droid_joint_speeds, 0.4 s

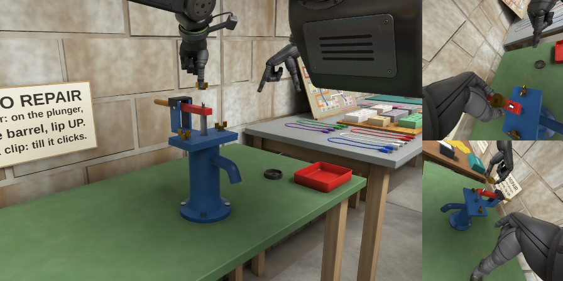R joints 97 66 -104 130 76 -46 19, 432 -155 312, 0 0 -100, 65 76 0, 60, tips 12 -10 103, 13 88 104, 5 36 62, -8 34 55, -18 33 50. L joints 99 42 -101 122 61 -61 61, 480 57 338, 0 1 -100, -87 49 0, 14, tips 14 -19 104, 13 -55 105, 6 -38 53, -8 -35 47, -18 -35 42. Torso joints 800. Base. Camera -193 462 414, 81 -52 -27, -55 -84 -2

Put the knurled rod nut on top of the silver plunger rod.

[-0.01, 0.00, -0.01, 0.00, -0.01, 0.01, 0.00, 0.25, 0.000, 0.000, 0.000, 0.000, 0.000, 0.000, 0.000, 0.000, 0.000, 0.000, 0.000, 0.000, 0.000, 0.000, 0.000, -0.04, -0.01, 0.03, 0.00, -0.02, -0.02, 0.00, 0.99, -0.003, 0.000, 0.000, 0.000, 0.000, 0.000, 0.000, 0.000, 0.000, 0.000, -0.003, -0.001, 0.000, 0.000, 0.000, 0.004, 0.000, 0.000, 0.000]
